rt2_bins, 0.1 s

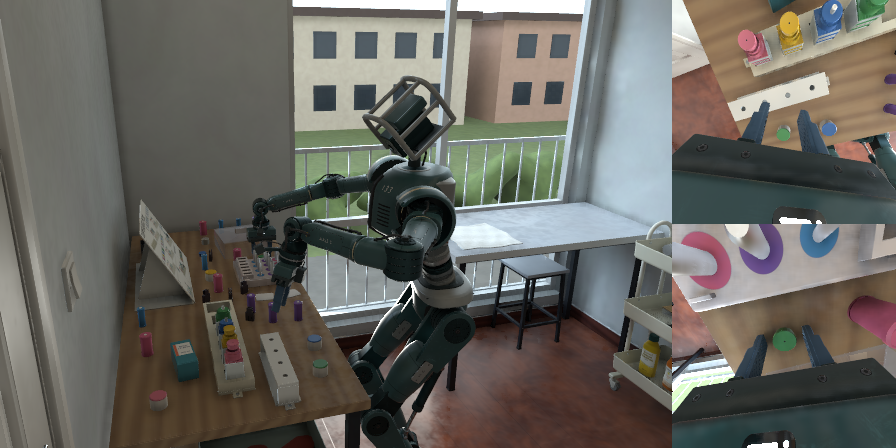R 519 -470 13, 0 0 -100, 97 23 0, 50. L 446 324 197, 26 5 -97, -32 -94 -13, 40. Base. Camera 431 1626 853, -9 -94 -32, -100 10 1

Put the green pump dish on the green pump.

0 128 128 129 128 128 130 220 128 128 128 128 128 128 162 128 128 128
